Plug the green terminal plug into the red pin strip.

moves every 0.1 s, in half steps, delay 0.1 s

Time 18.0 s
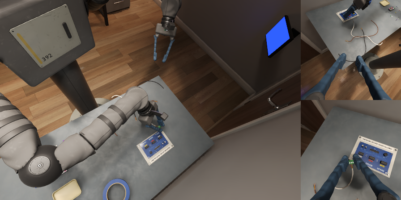C563 R536680300551583478460501408014e446612254 L532650383491577437401500514030e495566487

R465506469498550501500e525460518
R466510470498550501500e525464521
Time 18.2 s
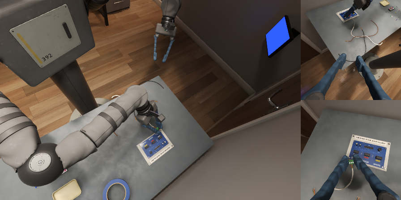C563 R533680296547583470445501417014e449606255 L532650383491577437401500514030e495566487

R466514470499550503500e526466525
R466518470501550502500e525468525
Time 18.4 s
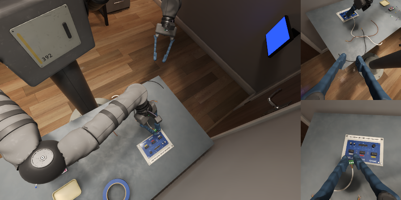C563 R531681295543583465437500423014e450605256 L532650383491577437401500514030e495566487

R469518476500544500500e524470524
R474518480500536500500e521472523
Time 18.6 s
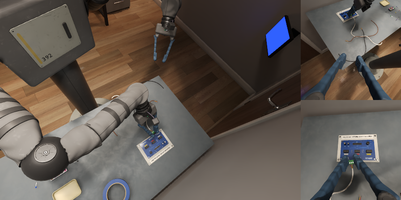C563 R528682292538583460427500432014e452602258 L532650383491577437401500514030e495566487

R484512486500524500500
hold
